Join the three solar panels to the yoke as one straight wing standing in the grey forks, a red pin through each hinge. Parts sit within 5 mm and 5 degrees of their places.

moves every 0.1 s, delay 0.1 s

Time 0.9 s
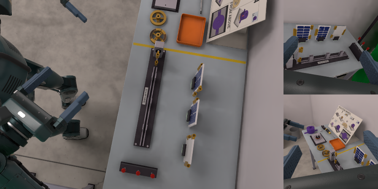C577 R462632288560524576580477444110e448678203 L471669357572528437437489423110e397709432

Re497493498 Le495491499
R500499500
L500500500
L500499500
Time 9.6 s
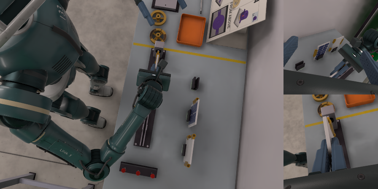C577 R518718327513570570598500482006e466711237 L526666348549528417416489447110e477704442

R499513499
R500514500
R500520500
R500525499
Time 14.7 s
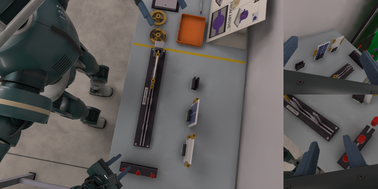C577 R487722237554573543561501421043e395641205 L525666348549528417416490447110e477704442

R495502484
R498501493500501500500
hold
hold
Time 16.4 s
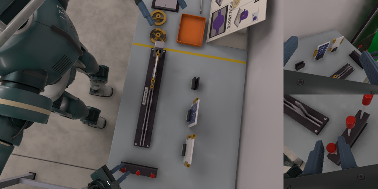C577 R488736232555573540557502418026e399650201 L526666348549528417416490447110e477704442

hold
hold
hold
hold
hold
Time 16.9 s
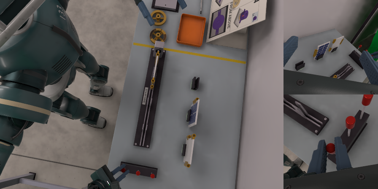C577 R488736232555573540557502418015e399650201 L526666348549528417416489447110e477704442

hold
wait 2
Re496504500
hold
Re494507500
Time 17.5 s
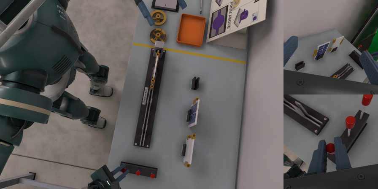C577 R488736232555573540557502418015e398652201 L525666348549528417416490447110e477704442

hold
R500495500e494504501
R499483500
R500471499
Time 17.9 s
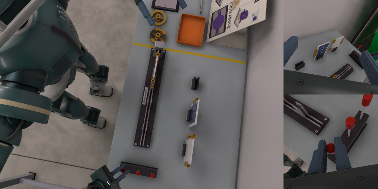C577 R488735232555573541557503418015e396653201 L526666348549528417416489447110e477704442

R500465499
R501462501
R504458507
R508459518
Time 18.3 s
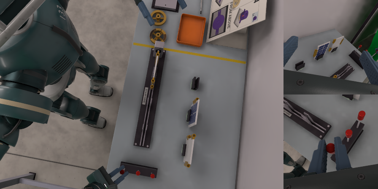C577 R489719232555573540557502418015e391647204 L526666348549528417416490447110e477704442

R513468532
R517478542
R519485548e526519488
R519489549e533541485
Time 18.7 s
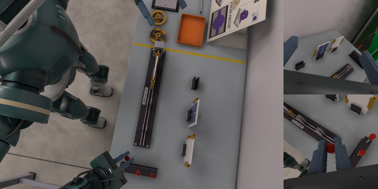C577 R495707247555573540557502418015e394645204 L525666348549528417416490447110e477704442

R519490547
R519489546e551577492
R520489546e563574503
R520488548500501499500
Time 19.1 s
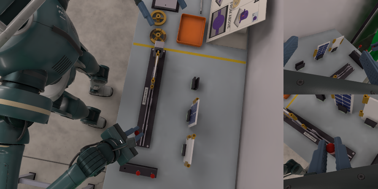C577 R504702269555573540557502418015e418677199 L525666348549528418416490447110e477704442

R520489549500501500500
R519489550
R519489550
R518490550
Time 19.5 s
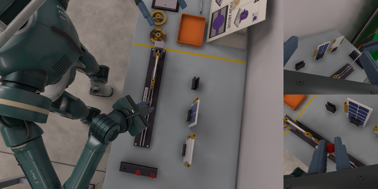C577 R512697288556573539556501417015e443690207 L526666348549529418416490447110e477704442

R517492551
R515494551
R513496551500500500500
R511499552
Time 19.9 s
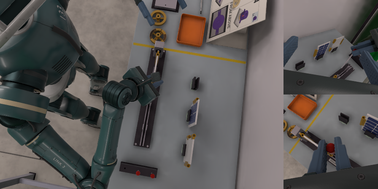C577 R519694309556573539556501417015e467693224 L526666348549528418416490447110e477704442

R510501552
R509502550
R507502544
R506502536
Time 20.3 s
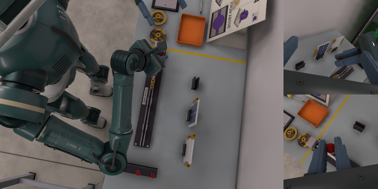C577 R523695331556573539556501417015e482692243 L526666348549528418416490447110e477704442

R505502527
R503501518
R501500509
hold
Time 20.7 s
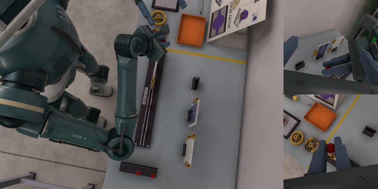C577 R525695342556573539556501417015e486691254 L526666348549528417416490447110e477704442

hold
hold
hold
R496503504
R493505507
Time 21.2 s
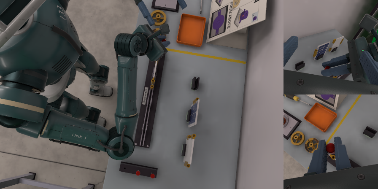C577 R525696342556573539556501417015e487691255 L526666348549528417416489447110e477704442

R494507507
R496507504
R498507501
R500507500
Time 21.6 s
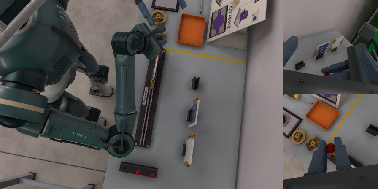C577 R523698344556573539556501417015e487692256 L526666348549528417416489447110e477704442

R500508500
R500508500
hold
R501501499499500500500
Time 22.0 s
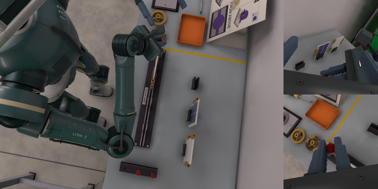C577 R523701345556573540557501418015e486694256 L525666348549528417416489447110e477704442

hold
hold
R500512499
R500524499
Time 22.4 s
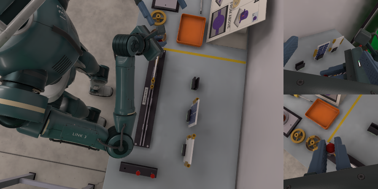C577 R523703345556573540557501418015e485695255 L525666348549528417416490447110e477704442

R500531499
R500530499
R500531499
R500530499
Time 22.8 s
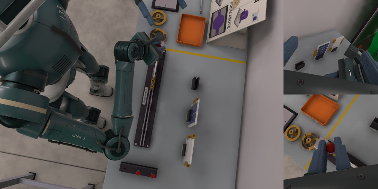C577 R523714345556573540557502418015e482700254 L525666348549528417416489447110e477704442

R500529499
R500527498
R500523498
R500517497
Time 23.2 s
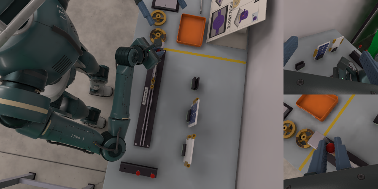C577 R523725345556573540557501418015e478706252 L525666348549528417416489447110e477704442

R500510497
hold
hold
hold
R500500497499501501524
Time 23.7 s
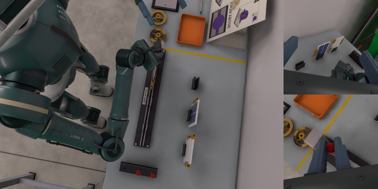C577 R523729345556573540557501418015e477708252 L525666348549528417416489447110e477704442

hold
R500499498
R500496500500500500514
R498485497500501499500
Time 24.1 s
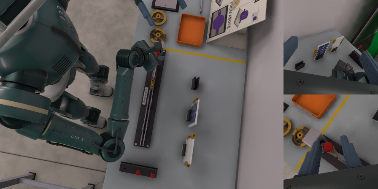C577 R523728344556574539556501417040e477707252 L525666348549528417416489447110e477704442

R497474490501505499500
R505477474501517500500
R514488460500528501500e501495496
R519494452499533501500e506485492
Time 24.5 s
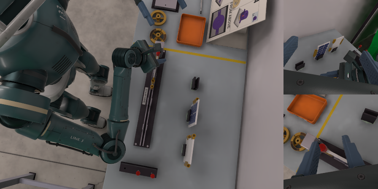C577 R524720336562573529541501409040e478705251 L525666348549528417416490447110e477704442

R519497451499534500500e511474488
R519499451499535500500e512469489
R519499452499535500500e512467491
R517499452500534501500e511466494
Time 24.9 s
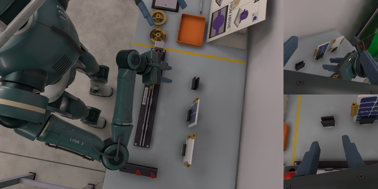C577 R533719313567573490486500401040e483693246 L525666348549528417416490447110e477704442

R516500452500534501500e509468494
R516500452500534500500e508470498
R515501453499534500500e507471499
R514502453500534501500e506472500
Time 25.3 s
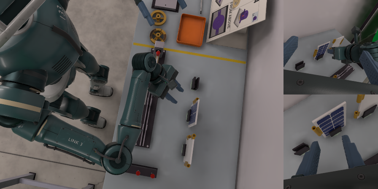C577 R539719295556573462444500417040e485683244 L525666348549528417416490447110e477704442

R514503454500535501503e506472503
R513504454500534500500e506475506
R513505455500534500500e506478509
R512506456500534500500e507481513
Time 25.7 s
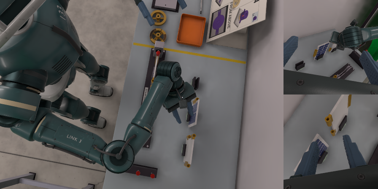C577 R545721272526573437408499461043e488669246 L525666348549528417416490447110e477704442

R512505458500533500500e506485514
R511503462500529500500e506495516
R510503468500525500500
R507504476500520500500
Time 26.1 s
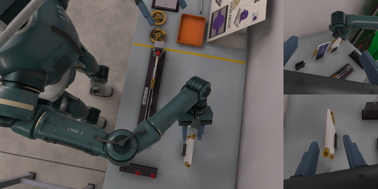C577 R550722257499573432400499501043e490665250 L526666348549528417416489447110e477704442

R504503483499514500500
R502501491499507500500
hold
hold
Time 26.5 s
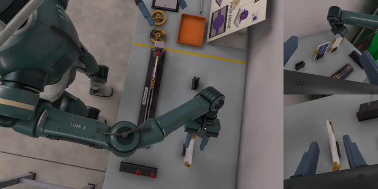C577 R551723250487573433402499519043e492668256 L526666348549528417416489447110e477704442

hold
R500511494500500499492
R499522489500500499482
R499526487
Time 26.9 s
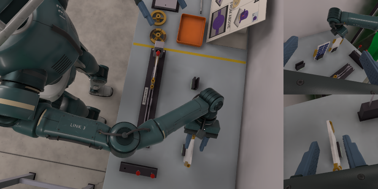C577 R551727248488573433402500518033e491670255 L525666348549528417416489447110e477704442

R499524489500500500484
R499520493
R499517495
R500510497
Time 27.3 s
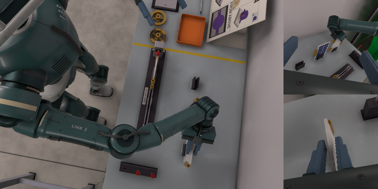C577 R551736245487573433402500519017e491674255 L526666348549528417416489447110e477704442

hold
hold
R500499501500500500483
hold
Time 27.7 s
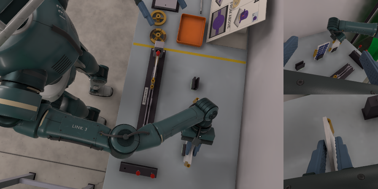C577 R551737244488573432402500518017e491675255 L525666348549528417416490447110e477704442

hold
hold
hold
hold
R500486500
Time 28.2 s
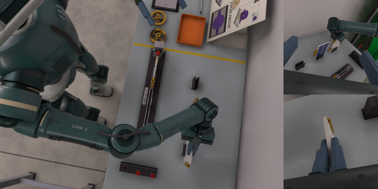C577 R551737245487573433402500519006e491675255 L526666348549528417416489447110e477704442

R500472500
R500463500500499500500
R499464501500496500500
R497468505500486500500
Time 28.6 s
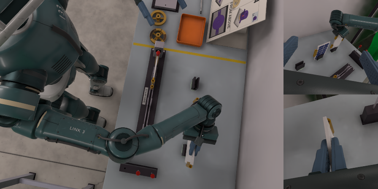C577 R551726245489573432401500517006e491670252 L526666348549528417416489447110e477704442

R493476510500475500500
R491486512500469500500
R490494513500467500500
R490498515499467500500
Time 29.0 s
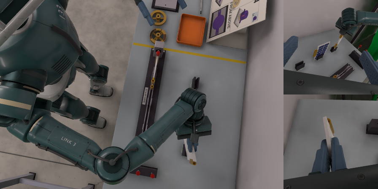C577 R548717249514573433402500480006e485661239 L525666348549528417416489447110e477704442

R490498516499467500500
R490497517500467500500
R489497517500466500500
R489497517500466500500e477492476
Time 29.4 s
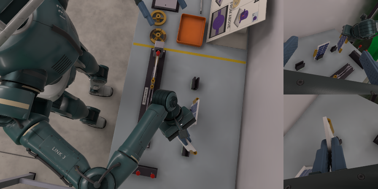C577 R543716257548572451428500430006e475657224 L526666348549528417416489447110e477704442

R489498518500466500500e475493476
R489498518500467500500e474496477
R489498519500467500500
R489498520500466500500
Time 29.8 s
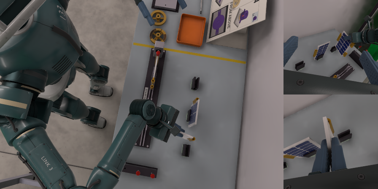C577 R538715264564573476465500406006e466655217 L526666348549528417416489447110e477704442

R490499520500466500500
R490500520499466500500e478498487
R490500521499467500500e481495489
R490500522500467500500e485495492
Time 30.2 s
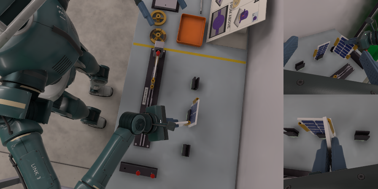C577 R534715273568573510515500401006e455655209 L525666348549528417416489447110e477704442

R490501521500466500500e490492496
R491501520500468500500e496488500
R491500518500471500500e500490502
R491500517499472500500e503500502
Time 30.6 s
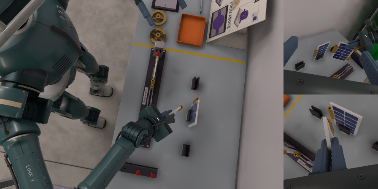C577 R530716282555573540558501419006e451651207 L525666348549528417416490447110e477704442

R491500516499472500500e503514499
R490500516500472500500e505526499
R487501517500470500500
R484502519501469499500
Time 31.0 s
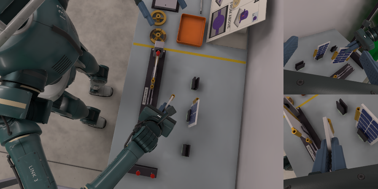C577 R526716288534573559586501449006e453656207 L526666348549528417416489447110e477704442

R477503521501473499500
R472505519500481500500
R474505514500490500500
R481504510
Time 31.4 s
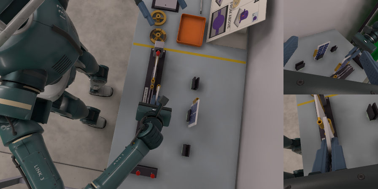C577 R515718297512573568598501482006e456662208 L526666348549528417416489447110e477704442

R490503504
R497501501
hold
hold
R499505500
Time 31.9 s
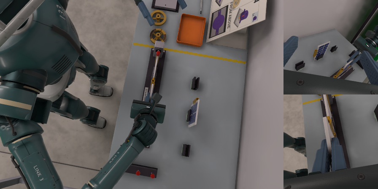C577 R512719298512573568598501482006e455663208 L526666348549528417416489447110e477704442

R499510500
R499514500
R500515500499501500500
R500520500
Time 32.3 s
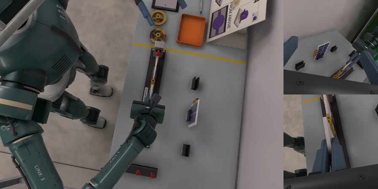C577 R512722299512573568598501482006e455664208 L526666348549528417416489447110e477704442

R500525500500500500500e504506502
R500525499e504509503
R500521499e503508502
R499516500e502508502
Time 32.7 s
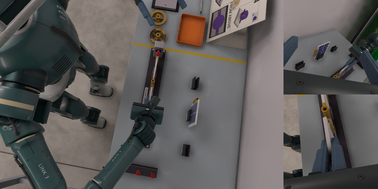C577 R512733298512573567598501482006e457668209 L526666348549528417416489447110e477704442

R500511500e501507501
R500505500e501503501
hold
hold
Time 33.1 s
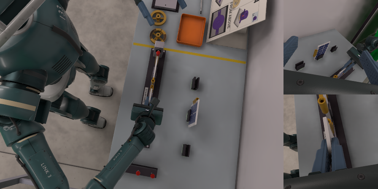C577 R512737299512573567598501481006e458670210 L525666348549528417416490447110e477704442

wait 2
R500501501
R501500505
R501500509
R502500511
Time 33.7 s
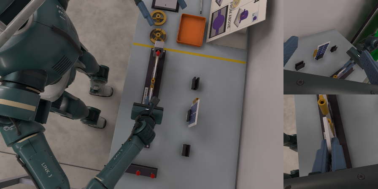C577 R512737300512573567598501481006e459670211 L525666348549528417416490447110e477704442

R502500511
R502500510
R501500509
R501501506
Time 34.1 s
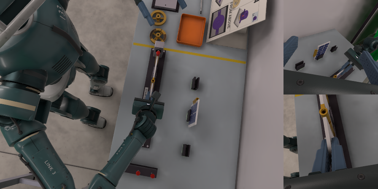C577 R513737304512573567598501481006e462669212 L526666348549528417416489447110e477704442

hold
hold
hold
R500501501500500500527
hold
